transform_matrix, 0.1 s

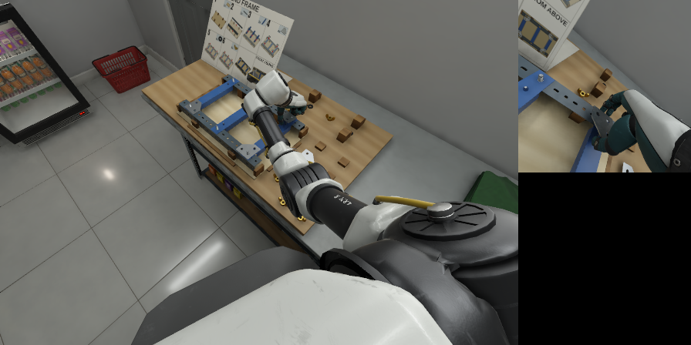R 576 -400 96, 0 -2 -100, 34 -94 2, 49, tips 15 15 124, 24 77 126, 6 79 125, -10 40 64, -22 40 58. Base. Head -26 57. Camera 56 -34 709, 48 -23 -84, -44 -90 0
matrix: 0.939 0.343 0.004 0.576 0.343 -0.939 -0.019 -0.400 -0.003 0.019 -1.000 0.096; gripper: 0.049; thumb: 0.015 0.015 0.124; index: 0.024 0.077 0.126; middle: 0.006 0.079 0.125; ring: -0.010 0.040 0.064; little: -0.022 0.040 0.058
base: 0.000 0.000 0.000
head: -0.451 1.001

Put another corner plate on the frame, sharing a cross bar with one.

matrix: 0.942 0.335 0.003 0.576 0.335 -0.942 -0.018 -0.401 -0.004 0.018 -1.000 0.094; gripper: 0.046; thumb: 0.015 0.016 0.124; index: 0.024 0.075 0.125; middle: 0.006 0.078 0.126; little: -0.021 0.040 0.058
